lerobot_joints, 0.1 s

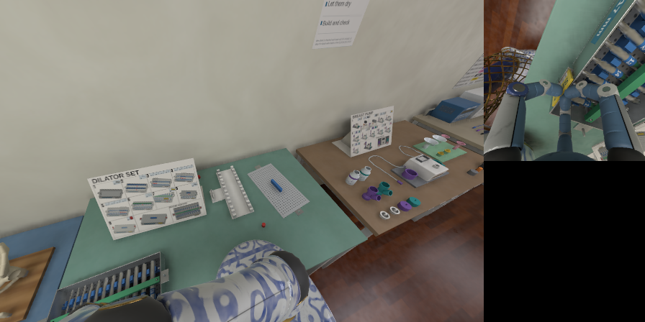R joints -101 38 -25 111 21 36 62, 139 420 50, 4 -3 -100, 100 2 4, 2, tips 0 -12 132, 6 5 132, -6 5 131. Torso joints 581. Base. Camera 17 123 769, 67 -25 -70, -34 -94 0
{"j1.pos": -100.8, "j2.pos": 38.3, "j3.pos": -24.9, "j4.pos": 111.5, "j5.pos": 21.5, "j6.pos": 36.0, "j7.pos": 61.8, "grip.pos": 2, "thumb_x.pos": 0.0, "thumb_y.pos": -11.6, "thumb_z.pos": 132.5, "index_x.pos": 6.0, "index_y.pos": 5.1, "index_z.pos": 131.6, "middle_x.pos": -6.1, "middle_y.pos": 5.2, "middle_z.pos": 131.2, "t1.pos": 580.6, "forward.pos": 0.0, "left.pos": 0.0, "turn_left.pos": 0.0}

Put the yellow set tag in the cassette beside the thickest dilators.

{"j1.pos": -100.8, "j2.pos": 38.4, "j3.pos": -24.8, "j4.pos": 111.4, "j5.pos": 21.5, "j6.pos": 36.0, "j7.pos": 61.8, "grip.pos": 4, "thumb_x.pos": 0.0, "thumb_y.pos": -13.0, "thumb_z.pos": 132.2, "index_x.pos": 8.0, "index_y.pos": 6.1, "index_z.pos": 131.6, "middle_x.pos": -8.1, "middle_y.pos": 6.2, "middle_z.pos": 131.2, "t1.pos": 580.5, "forward.pos": 0.0, "left.pos": 0.0, "turn_left.pos": 0.0}
